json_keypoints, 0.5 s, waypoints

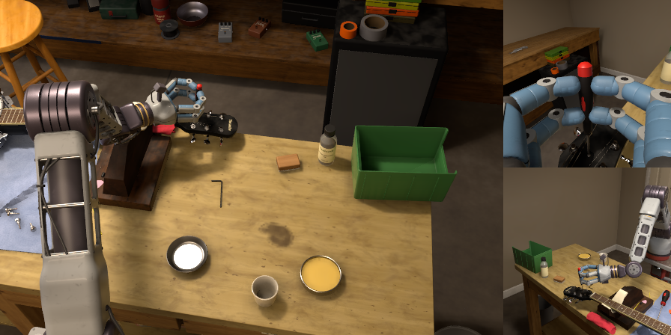R 981 1 172, 71 -69 -15, -70 -70 -11, 9, tips 19 -13 130, 18 12 130, -18 9 131, -18 -10 131. Base. Camera 5 -371 1194, 60 15 -79, 21 -98 -2
{"arm": {"points": [896.2, 83.2, 190.8, 991.5, 10.8, 173.9, 971.2, -9.4, 170.7], "thumb": [18.9, -13.2, 129.7], "index": [18.4, 11.7, 129.8], "middle": [-18.4, 9.0, 131.0], "ring": [-18.4, -10.3, 130.7]}, "base": [0.0, 0.0, 0.000]}

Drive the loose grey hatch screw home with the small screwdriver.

{"arm": {"points": [953.7, 116.5, 193.9, 989.1, 3.7, 171.2, 969.6, -0.6, 170.9], "thumb": [18.1, 2.2, 118.8], "index": [17.4, -15.5, 107.6], "middle": [-19.4, -13.9, 114.2], "ring": [-19.4, 14.7, 109.0]}, "base": [0.0, 0.2, 0.000]}
